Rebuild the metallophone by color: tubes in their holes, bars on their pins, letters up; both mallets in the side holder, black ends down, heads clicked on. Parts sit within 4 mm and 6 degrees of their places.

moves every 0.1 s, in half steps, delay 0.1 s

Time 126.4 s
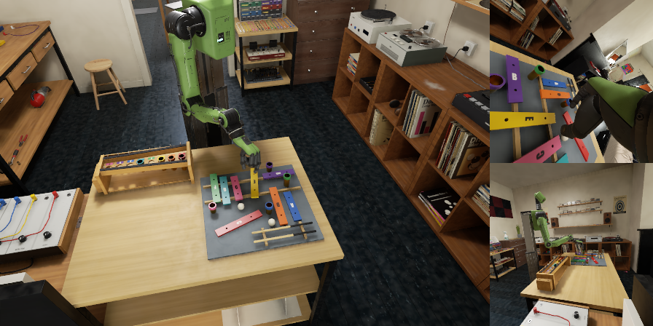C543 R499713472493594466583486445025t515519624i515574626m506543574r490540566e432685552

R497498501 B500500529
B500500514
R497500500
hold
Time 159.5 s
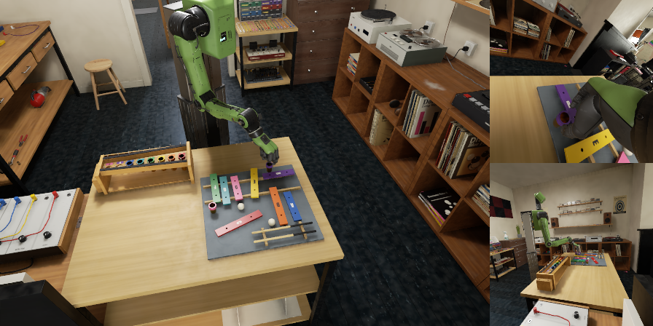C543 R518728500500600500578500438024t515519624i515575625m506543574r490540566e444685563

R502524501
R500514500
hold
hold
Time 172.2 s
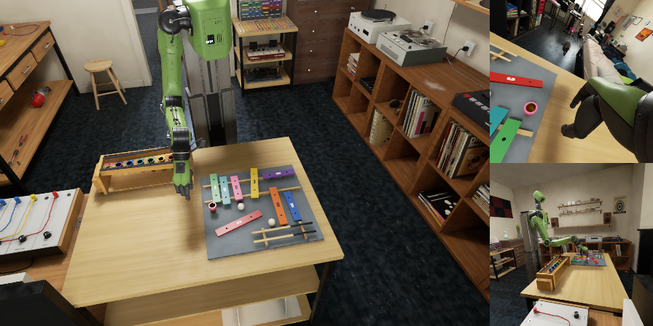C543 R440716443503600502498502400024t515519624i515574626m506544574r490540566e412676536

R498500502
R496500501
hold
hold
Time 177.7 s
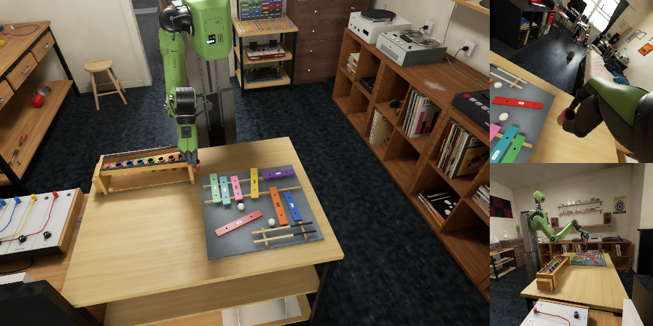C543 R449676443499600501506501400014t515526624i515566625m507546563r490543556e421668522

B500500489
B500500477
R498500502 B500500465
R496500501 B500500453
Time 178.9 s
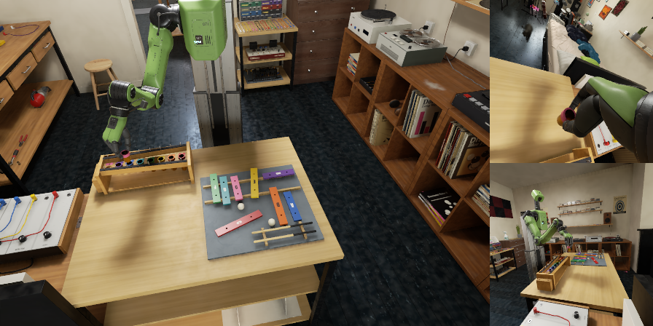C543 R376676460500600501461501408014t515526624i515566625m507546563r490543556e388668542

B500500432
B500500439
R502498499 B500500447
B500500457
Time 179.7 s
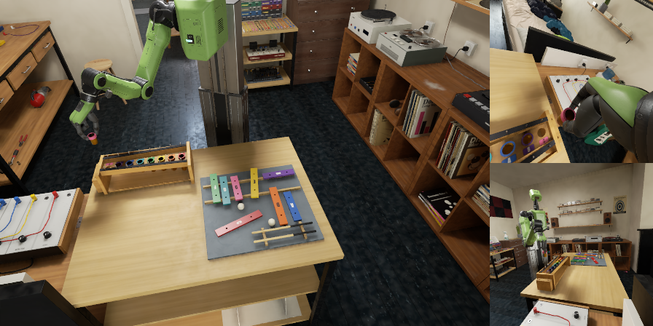C543 R338676487500600501437501423014t515526624i515566625m507546563r490543556e371668564

hold
R500500500500500500500
Rt507539482
hold
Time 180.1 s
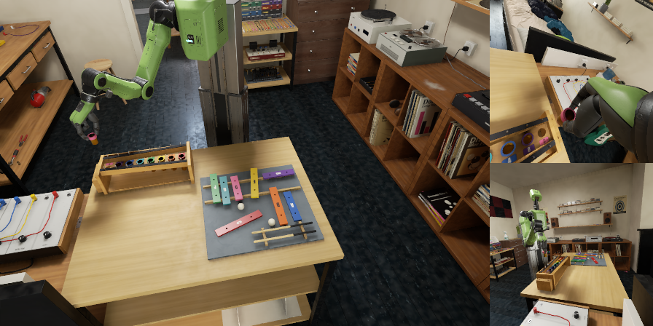C543 R339676486500600501437501422014t515526624i515566625m507546563r490543556e372668564

hold
R500504500
R502516499e500516500
R500532500e500534500
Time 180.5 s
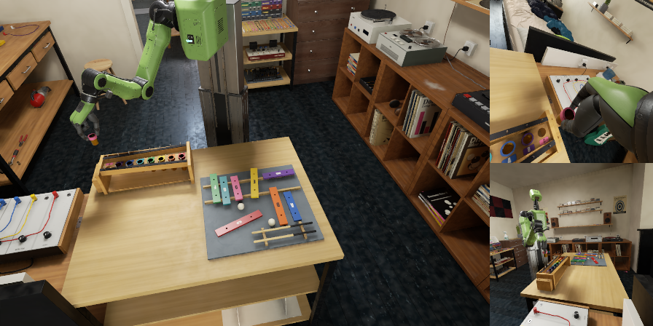C543 R339677486500600501437501422014t519526624i515565625m507546563r490543556e372668564

R500546500e500544500
R500552500t502539482e502546503
R500548500e502544503
R502540499e500540500
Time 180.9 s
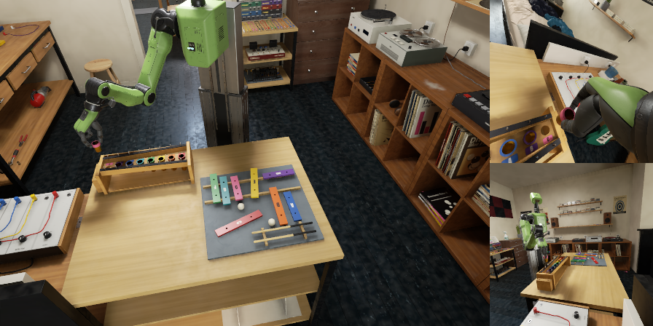C543 R339687486500600501437501422014t519526624i515565625m507546563r490543556e372676564

R500538500e499540498
R500536500e499540498
R500528500e497536495
hold
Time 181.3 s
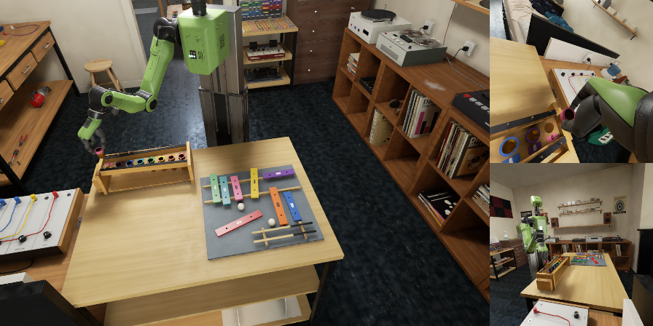C543 R339695486500600501437501422014t518526624i515565625m507546563r490543556e372685564

Rt501539482
hold
hold
hold
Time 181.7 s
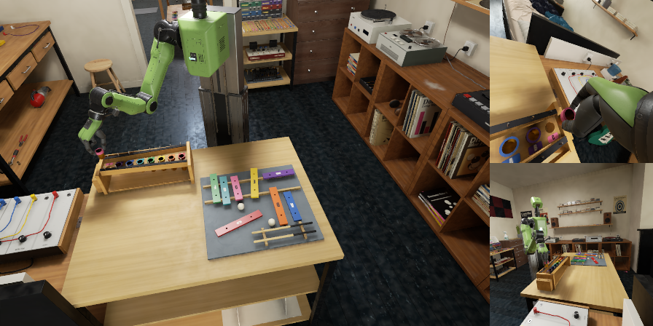C543 R339696486500600501437501422014t516526624i515566625m507546563r490543556e371687564

R505528502500496500500
R511554503501494502500
R509566504
R503558501500498500500
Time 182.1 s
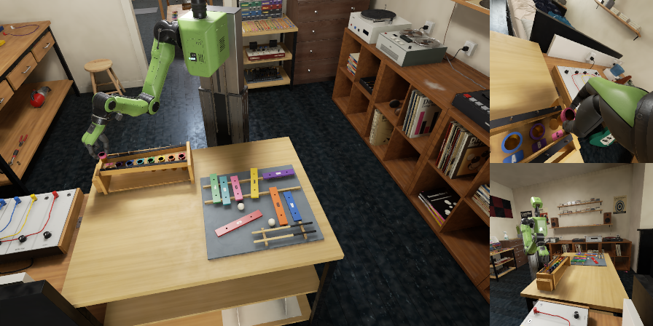C543 R340703487500600502439501420014t515526624i515566625m507546563r490543556e373690566

R502536499
hold
hold
hold
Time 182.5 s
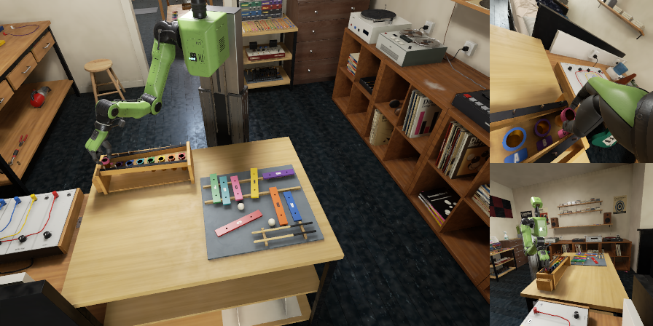C543 R340710487500600502440501420014t515526624i515566625m507546563r490543556e375692569

hold
R500502500498500501500
R500506500
R500510500497500499500
R500512500
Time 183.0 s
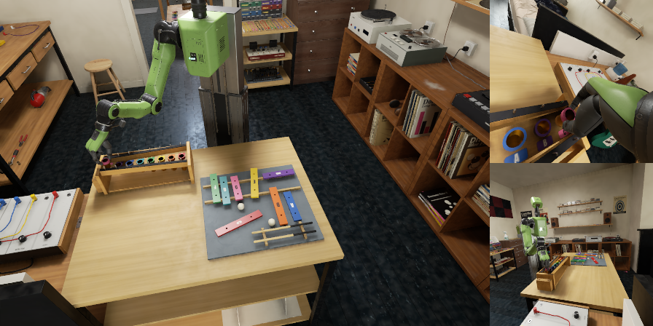C543 R340710486499600501440500420014t515526624i515566625m507546563r490543556e375692570

R500518500
R500522500
R500516500
hold
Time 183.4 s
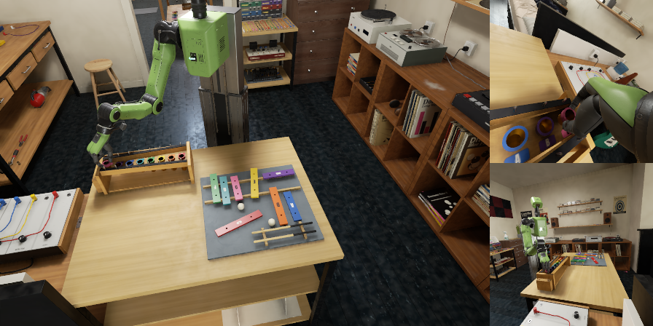C543 R340714486500600500440500420014t515526624i515566625m507546563r490543556e376693571

hold
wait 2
R500500500t501521494i503478493
Rt500501500i500499500
Rt500499500i500501500
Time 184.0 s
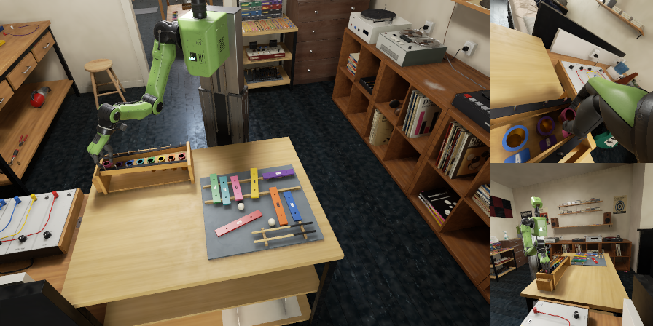C543 R340715486500600500440500420015t515526624i515566625m507546563r490543556e376693571

Rt500498500i500503500
Rt500497499i500503499
Rt500495500i500505500m500499503r500499502
Rt500496500i500506500m500499506r500499505
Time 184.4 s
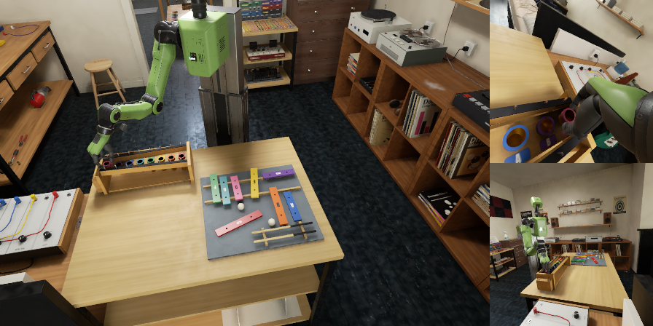C543 R340715486500600500440500420020t515523624i515569625m507545563r490543556e376693571

Rt500499501i500506501r500497506
R500492500i500506500m500500506r500498506
R499480498500500500500i500506500m500499505r500499505
R499464498t500501500i500504500m500499505
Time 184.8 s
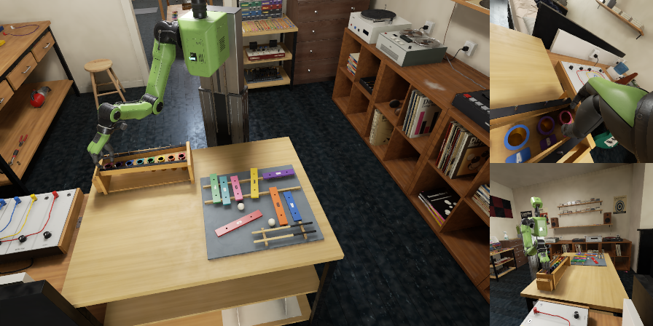C543 R340713486500600500440500420024t515520624i515574625m507544570r490540563e376693571

R500452500500502500500i500498500
R500458500i500496500r500500501
R500478500
hold
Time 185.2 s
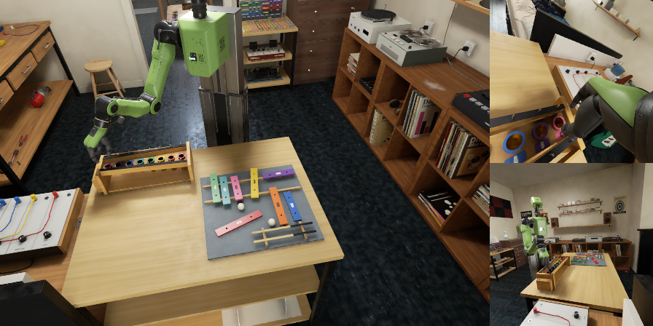C543 R340705486499600500439499421022t515521624i515573625m507543574r490540565e374691568

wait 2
Rt500497501i499505501
Rt500487502i499516502
Rt500475501i500525501
Rt500472498i500526498
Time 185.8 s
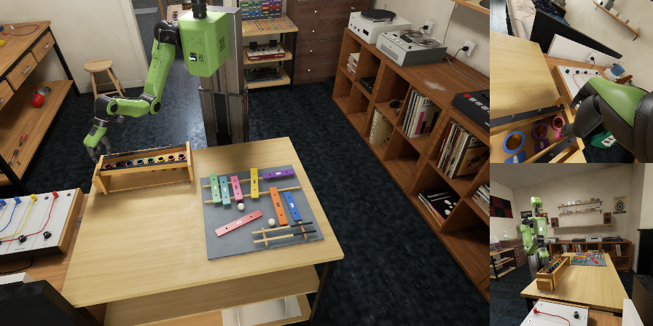C543 R340705486499600500439499421029t515517625i514578626m507543574r490540566e374691568

Rt500479496i501518496
Rt500489497
hold
hold
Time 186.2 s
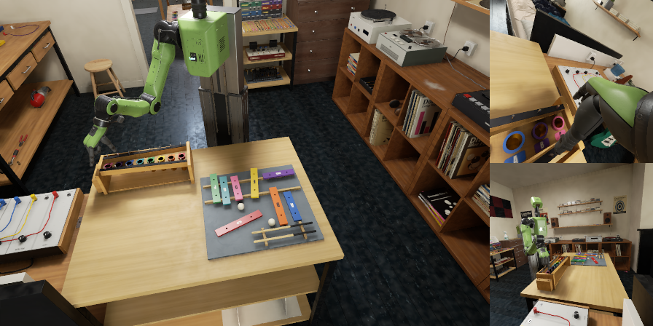C543 R340705486499600500439500421068t515489623i515602625m507543574r490540566e374691568

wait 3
Ri500503499
hold
R499498489500498500500t500513502i500492501
R498498469503492501500t501517500i500488501
R497498446505486502500t500515498i500489500
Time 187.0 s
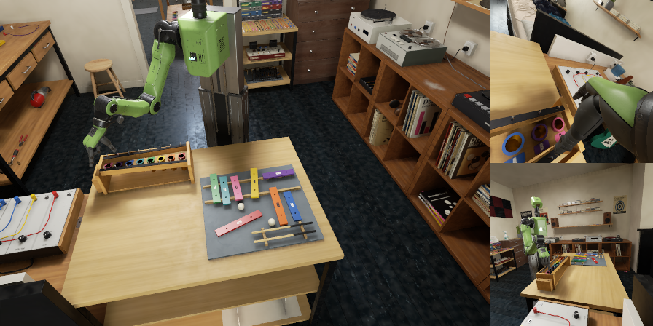C543 R340705485499600500440500420062t515494624i515598626m507543574r490540566e374691567

R496498429505482502500t500510493
R499498425505482502500t501511486i500493489
R503496432505482502500t501510485i501488482
R503496452504486503500t501508490i501489484
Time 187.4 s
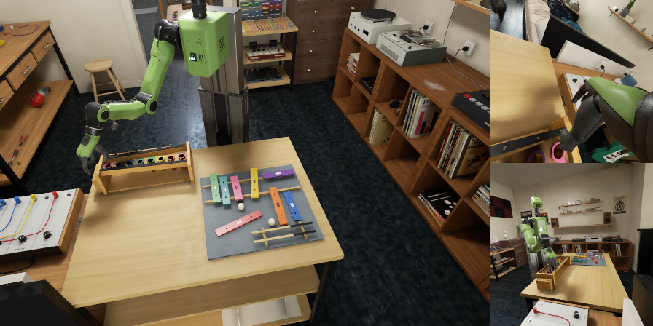C543 R340704470498600505451503413038t516512615i515585621m507543574r490540566e375683555

R503498477t500505495i500497493
Ri500497498
Rt500504499i501495498m500500499
R500500500500500500500t500501499i500499498m499500500
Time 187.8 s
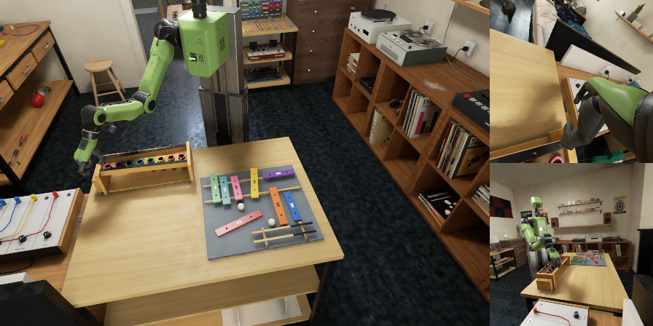C543 R340704466498600506455504411027t516518607i516577609m507543574r490540566e375679550

Ri500499500
Rm500500501
B500500502
B500500509
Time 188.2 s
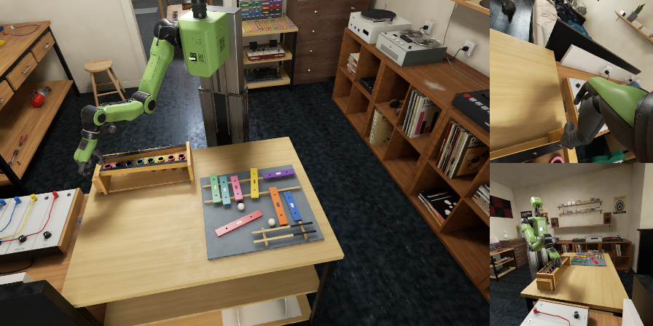C543 R340704466498600506455504411025t516519606i516575608m506543574r490540566e375678550

B500500521
R502500499 B500500533
B500500543
R504500498 B500500552
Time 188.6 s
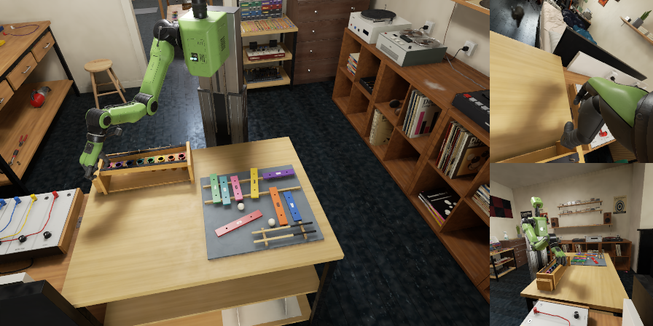C543 R350704458497600506462504408025t516519606i516575608m506543575r490540566e378679546

B500500561
B500500567
B500500572
B500500576
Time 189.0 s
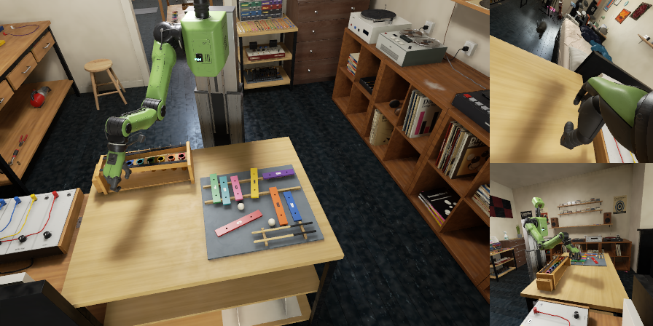C543 R380704442496600505480504402025t516519606i516575608m506543575r490540566e390679534

R502498500 B500500579
B500500579
R502500500 B500500578
B500500575
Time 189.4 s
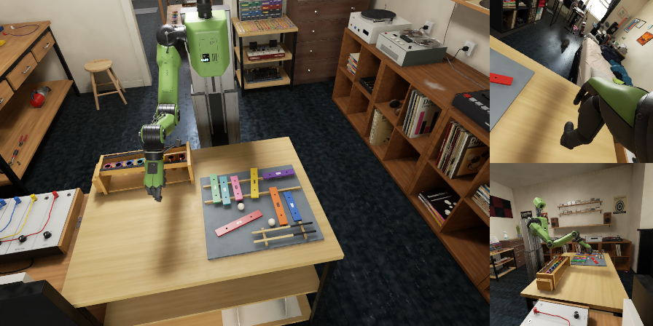C543 R421704430495600504503504400025t516519606i516575608m506543575r490540566e409678522

B500500570
B500500564
B500500556
B500500547
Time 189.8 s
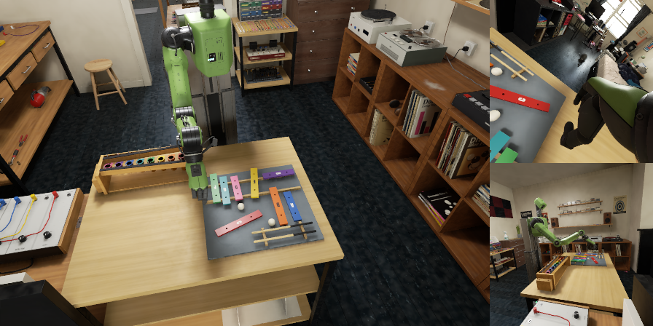C543 R458704428495600503524504403025t516519606i516575608m506543575r490540566e428678515

R498500500 B500500537
B500500527
R498500501 B500500515
R498498501
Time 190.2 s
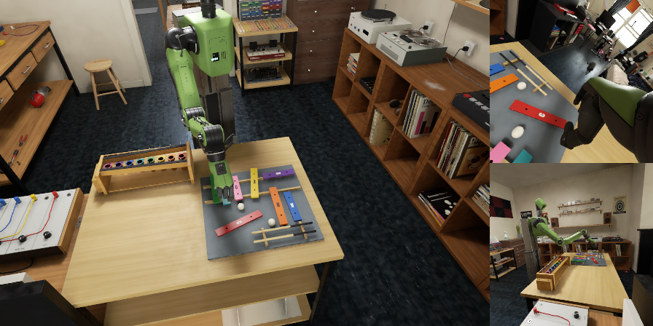C543 R476704430494600502533504406025t516519606i516575608m506543575r490540566e439678513

hold
R500500500
hold
hold
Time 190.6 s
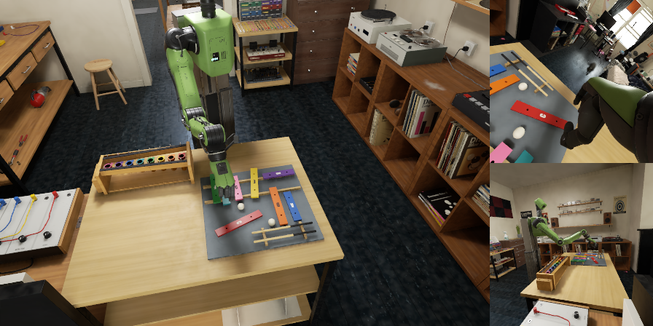C543 R476704430494600502533504406025t516519606i516575608m506543575r490540566e439678513

R508528494499496502500
R515558486498492501500
R522582482498490501500
R525596480497488503500
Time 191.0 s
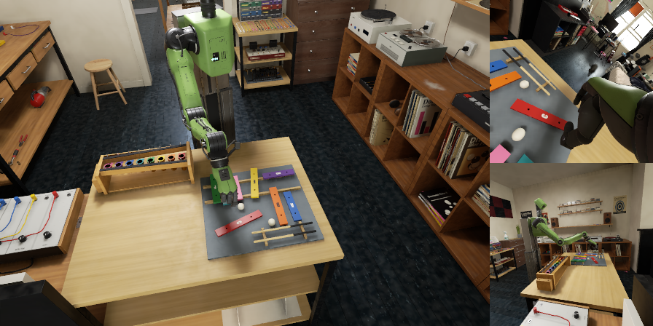C543 R478712428493600501537504407025t516519606i516575608m506543575r490540566e440679513

R525602487495486503500
R523598492493486502500
R518584497493488502500
R513566500494492500500
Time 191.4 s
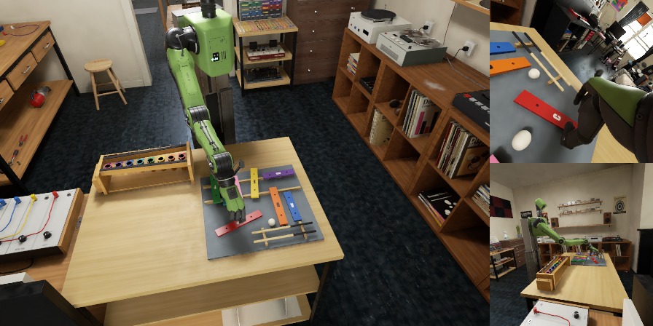C543 R483734425491600498546502411025t516519606i516575608m506543575r490540566e443677513

R508536500496496499500
R504512501498498499500
hold
hold
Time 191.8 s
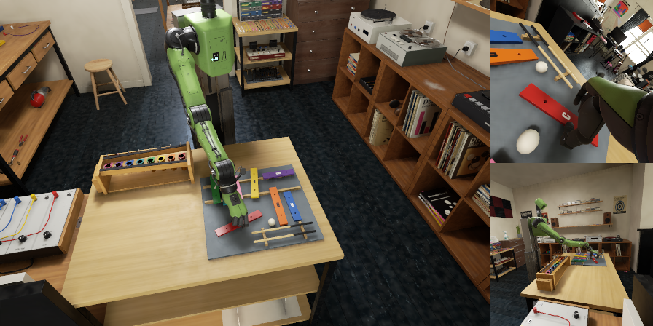C543 R484740425491599495548500412025t516519606i516575608m506543575r490540566e445675512

hold
R500514500
R500526500
R500526500
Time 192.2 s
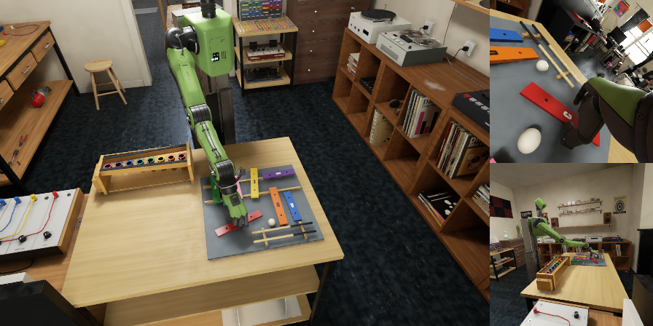C543 R484742425491599495548500412025t516519606i516575608m506543575r490540566e445675512

R500518500
R500510500
hold
hold
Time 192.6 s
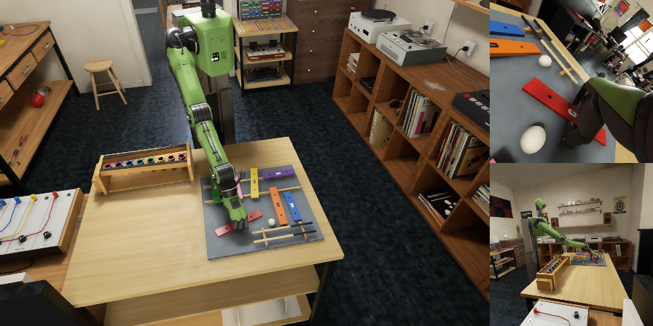C543 R484746425491599495548500413025t516519606i516575608m506543575r490540566e446672510

hold
Ri500501500
R501502502
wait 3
Rt501508500i501495500
Rt501510500
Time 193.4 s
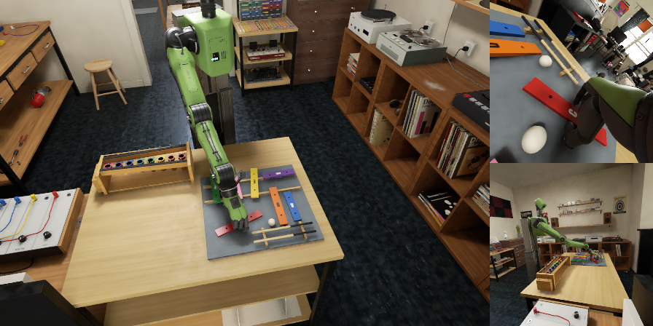C543 R484746425491600495548500413025t516519606i516575607m506543575r490540566e446672510

hold
Rt499496500i500495500
Rt499496499i500497499m500500499
Rt500506497i502488496m500500497r500501498
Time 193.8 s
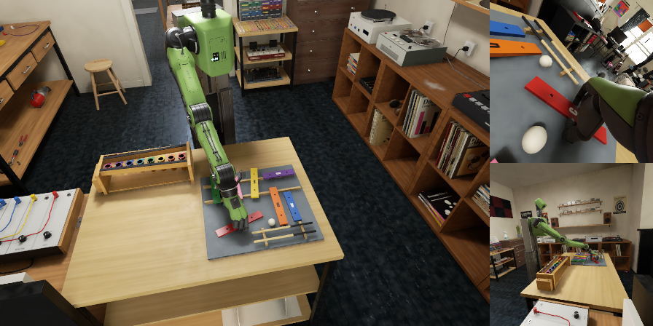C543 R484746425491600495548500413017t517524607i517570607m506543575r490540566e446672510

Rt502518493i503483491r500500497
Rt503520493i504482491m500500497
R501496498t503522491i504479489m500500497r500500497
R501488498m500500497r500500497
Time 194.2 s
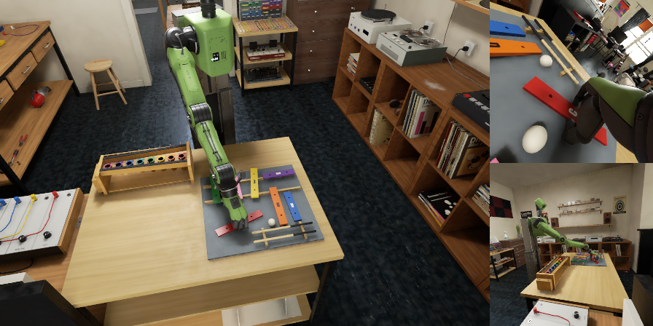C543 R484746425491600495548500413016t517525606i519567607m506543571r490540563e446672510

R492476498500502500500i501479489m500500497
R479466500502508501500t502520491i501481490m500500497r500500497
R456470501504516499500t501519492i501482491m500500497
R431482500507524498500t501517493i500483492m500500497r500501497
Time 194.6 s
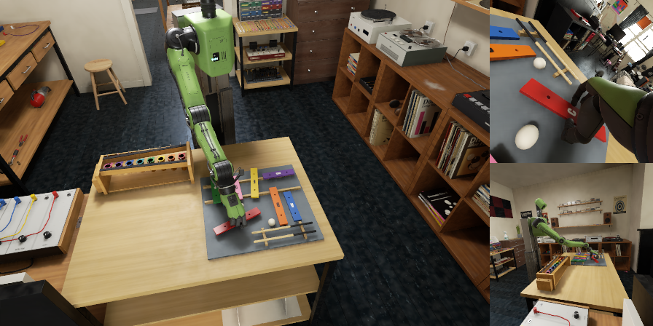C543 R481741425491600496545501411015t517525607i525567608m506544567r490540559e444675512

R414494501507532496500t503515493i494485492m500500497
R411500503507534496500t503513494i499486493
R410502506507534498500t502512495i500487494m500501498r500501499
R410502508506532500500t501511495i501489495
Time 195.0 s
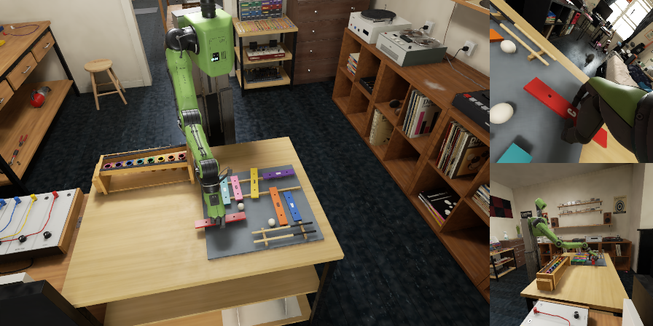C543 R463740425494600504523505403015t518525607i518567608m506544564r490541557e434682515

R409502512506534500500t500510495r500501499
R411500513506534500500t500509495i502490495m500501499r499501499
R412498513506534500500i502491496
R416498514504534501500
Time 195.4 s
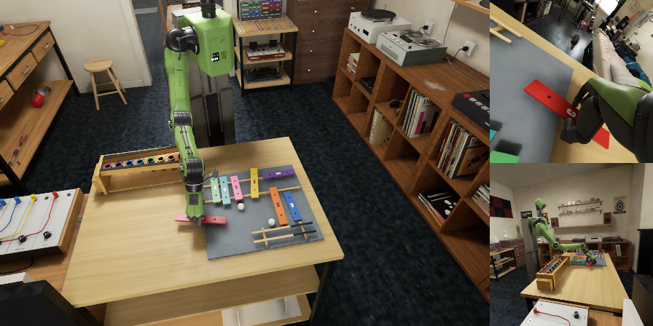C543 R444740428496599509498509400016t518525607i517567608m506545563r490543556e423685517

R418496517504534501500t499508496
R417494519504534501500t499509496i501490495
R419492519503534503500
R422492523503534503500
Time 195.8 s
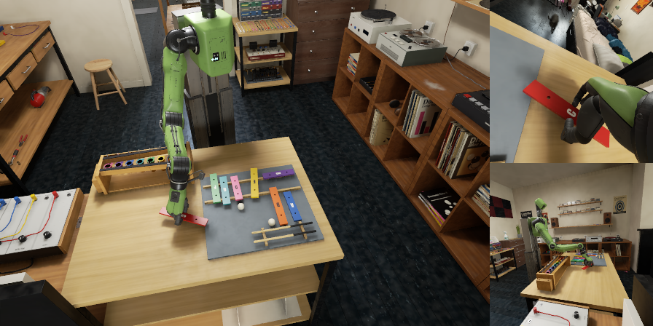C543 R426739432499599513473512405016t518525607i518567608m506545562r489543556e412687520

R425490526503534503500
R427488526503534505500
R434486524503530505500i502489495
R443488523503526505500
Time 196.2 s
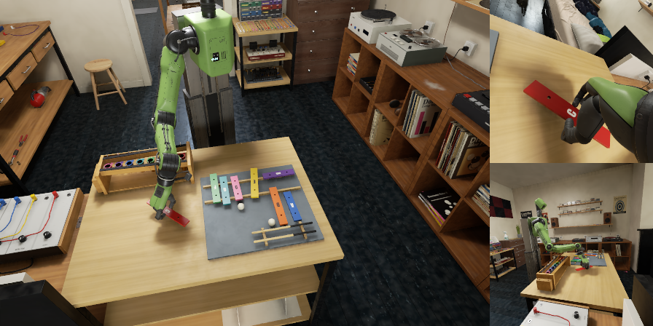C543 R410737437500599515449513415016t518525607i517567608m506545562r489543556e403687522

R461492518503520503500
R483494507
hold
R500498500
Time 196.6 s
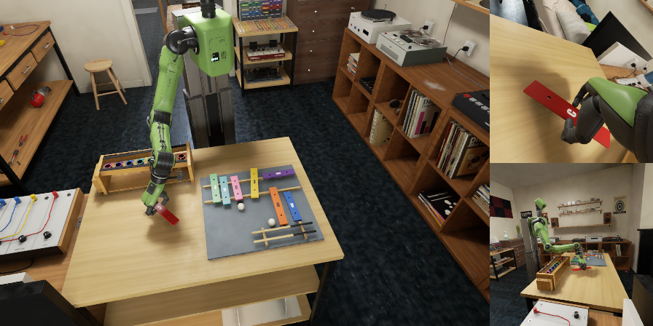C543 R404736440500599516440513421016t518525607i517567608m506545562r489543556e398686523

hold
R499496502500500500500
R499486502e498486501
R500470500e499470502
R500456500e500458500
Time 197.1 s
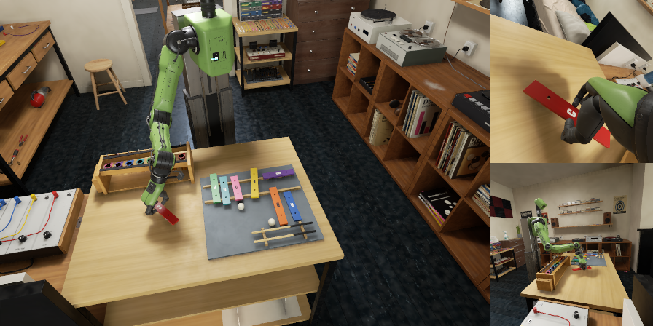C543 R404735440499599517440513421016t518525607i517567608m506545562r489543556e398685523

R500448500e498456499
R500444500e498456499
R500448500e498458499
R500456500e499458502
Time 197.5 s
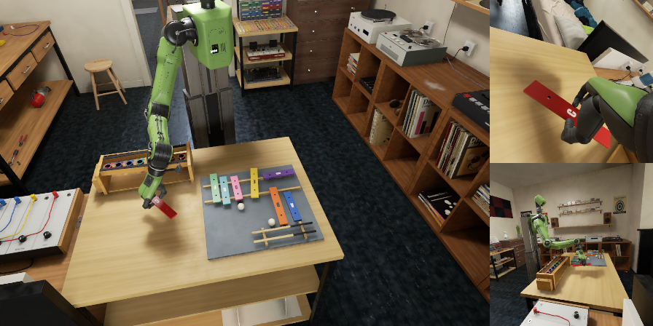C543 R404724440499599516439512421016t518525607i517567608m506545562r489543556e398676523

R500458500e499458502
R502456501e499458502
R502454501e499458502
R500456500e499458502
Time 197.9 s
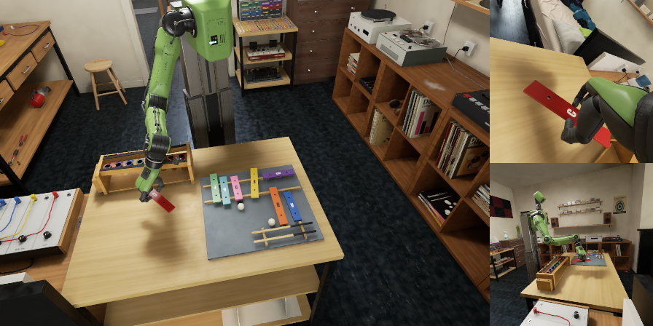C543 R404715440499599516439512421016t518525607i517567608m506545562r489543556e398666523

R499460502e499458502
R499470502e501460502
R500484500
Rt498509496
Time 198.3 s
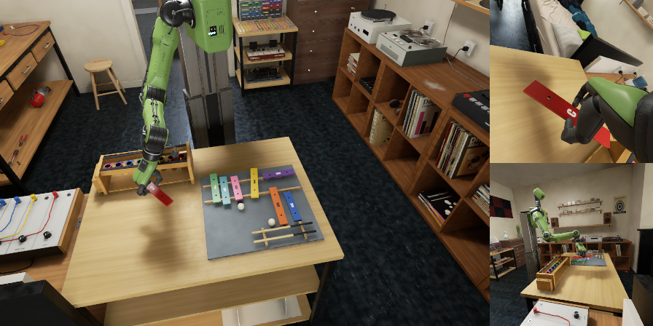C543 R404706440499599516440513421016t518525607i517567608m506545562r489543556e398657523

hold
hold
hold
hold
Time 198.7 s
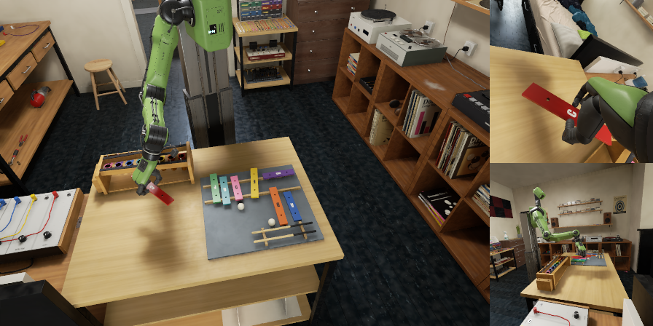C543 R404706440499599517440513421016t516525607i517567608m506545562r489543556e398657523

B499500497
B498500491
B496500482
R499498502 B494500473
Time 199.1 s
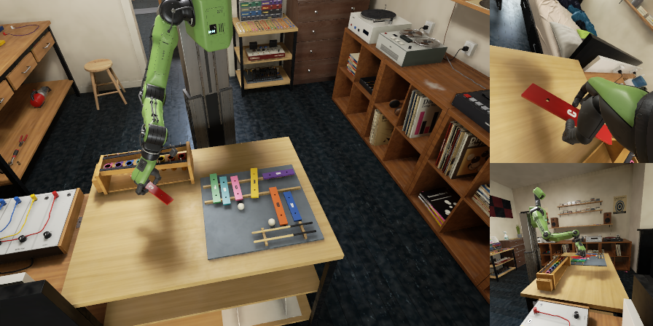C543 R402706440499599517439513422016t516525607i517567608m506545562r489543556e397657524

R497498503 B492500464
B490500456
B489501449
B488501442
